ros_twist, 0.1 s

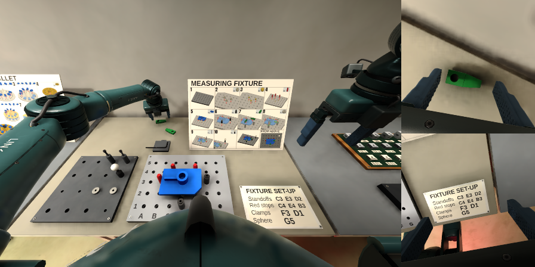R 332 -306 242, 0 0 -100, 0 -100 0, 110. L 698 218 39, 36 8 -93, 22 -97 1, 76. Base. Head 0 44. Camera 112 0 478, 72 0 -69, 0 -100 0

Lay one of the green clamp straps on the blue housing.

right_twist: {linear: {x: 0.000, y: 0.000, z: 0.000}, angular: {x: 0.00, y: 0.00, z: 0.00}}
right_gripper: {position: 0.110}
left_twist: {linear: {x: 0.002, y: 0.020, z: -0.053}, angular: {x: 0.00, y: 0.00, z: -0.17}}
left_gripper: {position: 0.076}
cmd_vel: {linear: {x: 0.000, y: 0.000}, angular: {z: 0.00}}
head: {pan: 0.00, tilt: 0.00}
